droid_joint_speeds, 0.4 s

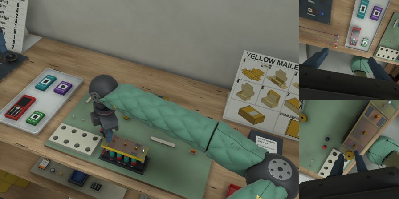R joints 102 30 -93 110 -80 90 -56, 681 6 919, 0 -1 -100, -70 -71 0, 29. L joints 104 62 -75 94 99 -116 35, 748 477 1112, 0 0 -100, 0 -100 0, 110. Torso joints 480. Camera 122 -286 1689, 70 19 -69, 33 -94 7

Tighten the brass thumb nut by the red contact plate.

[0.11, 0.00, -0.13, 0.00, 0.07, -0.10, 1.95, 0.84, 0.00, 0.00, 0.00, 0.00, 0.00, 0.00, 0.00, 0.00, -0.001]
